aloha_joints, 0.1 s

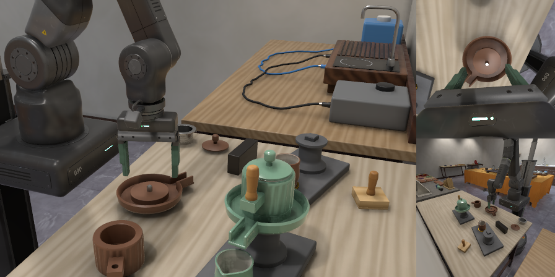R joints 2 33 123 0 24 72, 355 -78 877, 0 0 -100, -96 -28 0, 89. Torso joints 482. Base. Camera 740 -809 1310, -31 86 -40, 94 34 1
[0.042, 0.581, 2.139, 0.001, 0.417, 1.249, 0.81, 0.482, 0.000, 0.000, 0.000]

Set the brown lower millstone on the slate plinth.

[0.047, 0.593, 2.150, -0.005, 0.394, 1.250, 0.81, 0.482, 0.000, 0.000, 0.000]
